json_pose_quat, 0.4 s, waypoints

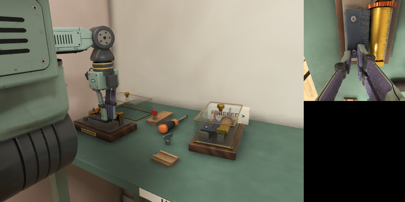R 620 193 898, 0 0 -100, 99 -16 0, 11. Base. Camera 80 -282 1143, 84 47 -28, 48 -88 -3
{"arm": {"position": [0.620, 0.193, 0.898], "rotation": [0.000, -0.763, -0.647, 0.001], "gripper": 0.011}, "base": [0.000, 0.000, 0.000]}

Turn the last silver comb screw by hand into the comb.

{"arm": {"position": [0.616, 0.196, 0.898], "rotation": [0.000, -0.966, -0.259, 0.001], "gripper": 0.007}}
